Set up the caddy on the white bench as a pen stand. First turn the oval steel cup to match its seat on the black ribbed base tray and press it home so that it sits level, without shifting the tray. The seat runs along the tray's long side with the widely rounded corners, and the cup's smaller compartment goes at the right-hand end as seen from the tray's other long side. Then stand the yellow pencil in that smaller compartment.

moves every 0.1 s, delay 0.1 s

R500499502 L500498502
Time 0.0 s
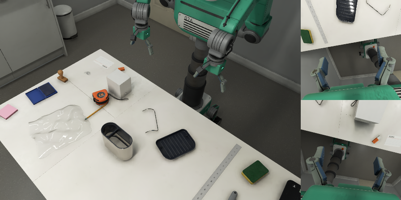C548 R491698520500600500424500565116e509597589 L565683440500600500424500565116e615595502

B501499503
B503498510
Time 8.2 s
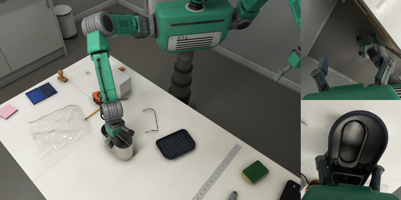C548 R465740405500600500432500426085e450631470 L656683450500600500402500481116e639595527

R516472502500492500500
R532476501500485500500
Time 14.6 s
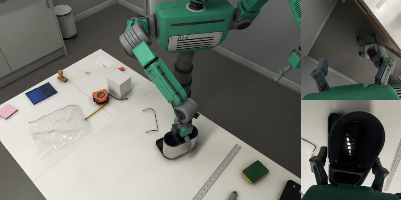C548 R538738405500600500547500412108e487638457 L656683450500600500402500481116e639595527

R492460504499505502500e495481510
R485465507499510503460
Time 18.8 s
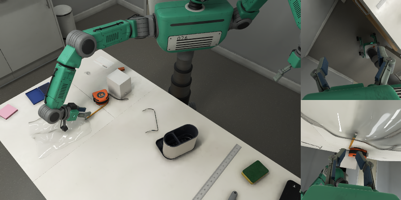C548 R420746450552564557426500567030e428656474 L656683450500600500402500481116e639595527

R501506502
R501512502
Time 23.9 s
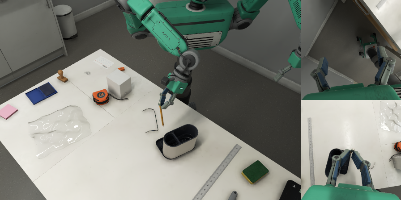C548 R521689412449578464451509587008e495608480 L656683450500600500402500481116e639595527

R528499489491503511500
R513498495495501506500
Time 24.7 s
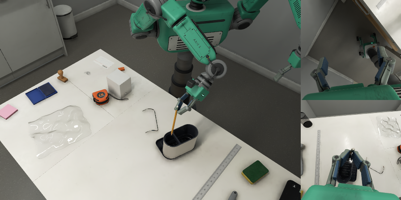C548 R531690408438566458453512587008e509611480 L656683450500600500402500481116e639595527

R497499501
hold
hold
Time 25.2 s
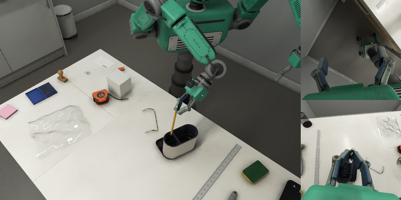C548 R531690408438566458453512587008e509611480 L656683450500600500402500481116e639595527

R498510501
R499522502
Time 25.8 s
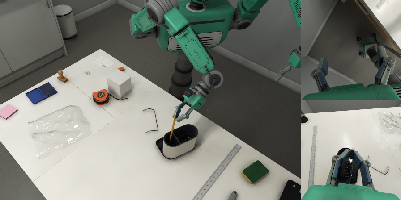C548 R530708408438566458453511588008e513618474 L656683450500600500402500481116e639595527

R499541505e511523485
R499532504e509520488
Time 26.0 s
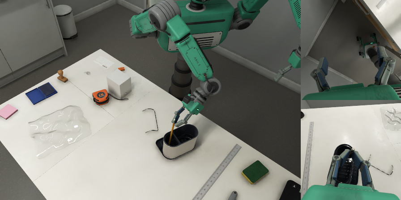C548 R530715409438566458453511588008e514621473 L656683450500600500402500481116e639595527

R499523503e507516491
R499513503e504511494
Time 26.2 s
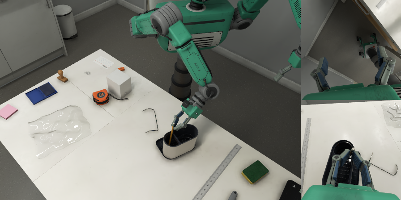C548 R530722410438566458453512588008e517626470 L656684450500600500402500481116e639595527

R499506502
R499502501
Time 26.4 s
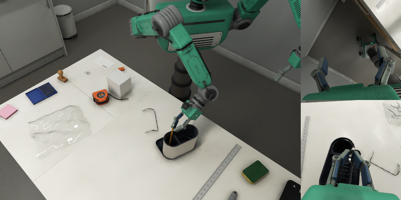C548 R530724410438566458453512587008e517626470 L656683450500600500402500481116e639595527

hold
hold
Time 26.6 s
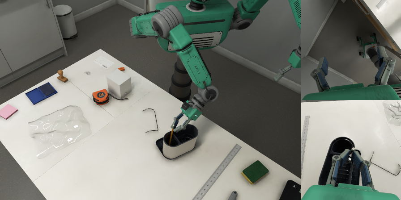C548 R531724410438566458453512587008e518627470 L656683450500600500402500481116e639595527

R498499501500500500517
hold
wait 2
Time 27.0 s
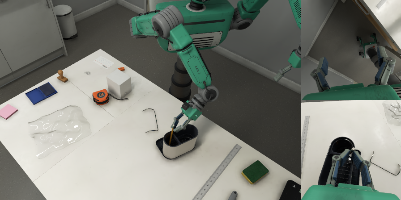C548 R530724410438566458453512587010e518627470 L656683450500600500402500481116e639595527

hold
R499499501
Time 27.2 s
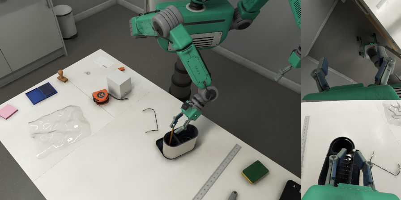C548 R530724410438566458453511587025e518627470 L656683450500600500402500481116e639595527

R500497502
R502494503
R506489506
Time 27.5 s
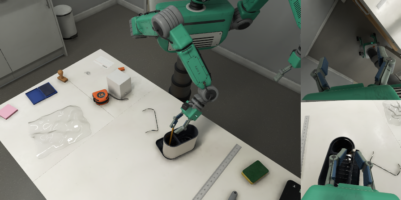C548 R531724410438566458453511587025e518626470 L656683450500600500402500481116e639595527

R511482509
R516475512500500500540
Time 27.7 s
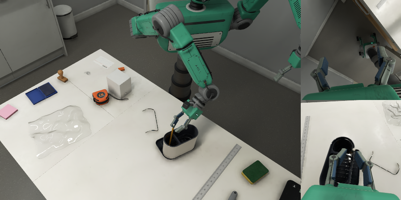C548 R532722411438566458453512587025e519624472 L656683450500600500402500481116e639595527

R519469514500500500540e504488511
R521466516500500500540e504488512
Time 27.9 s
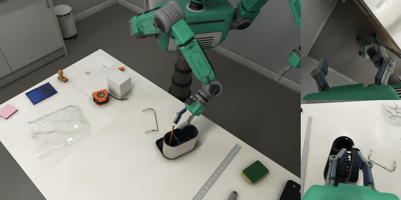C548 R536716414438566458453511587025e519621475 L656683450500600500402500481116e639595527

R521465516500500500540e504488513
R519470514500500500540e505491511
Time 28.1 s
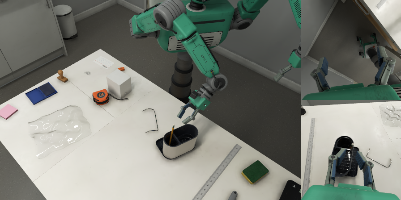C548 R541709417438566458453512587050e520618478 L656683450500600500402500481116e639595527

R513477510500501500529
R507486506
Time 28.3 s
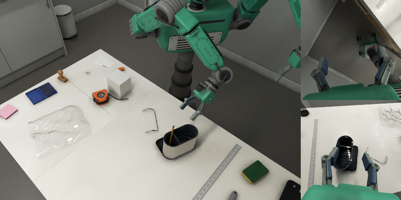C548 R545704420438566457452512587072e521616480 L656683450500600500402500481116e639595527

hold
hold
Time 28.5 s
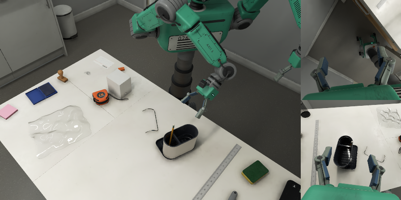C548 R546702420438566458453511588093e521616481 L657683450500600500402500481116e639595527

hold
hold
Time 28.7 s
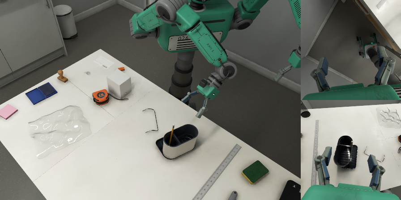C548 R546702420438566458453511588093e521616481 L656683450500600500402500481116e639595527

hold
hold
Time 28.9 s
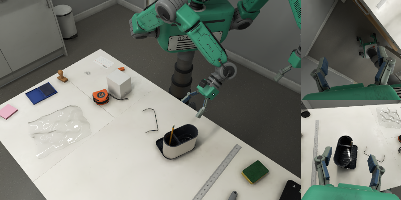C548 R546702420438566458453511588093e521616481 L656683450500600500402500481116e639595527

hold
hold
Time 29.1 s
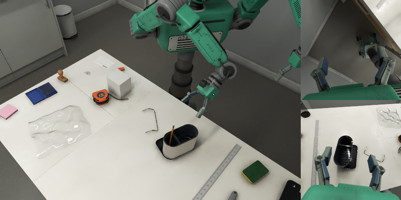C548 R546702420437566458453511588093e521616481 L656683450500600500402500481116e639595527

hold
hold
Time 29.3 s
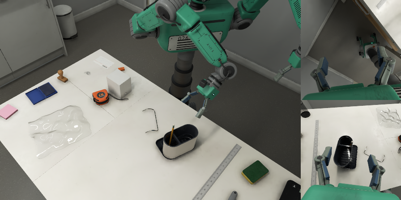C548 R546702420437566458453511588093e521616481 L656683450500600500402500481116e639595527

done
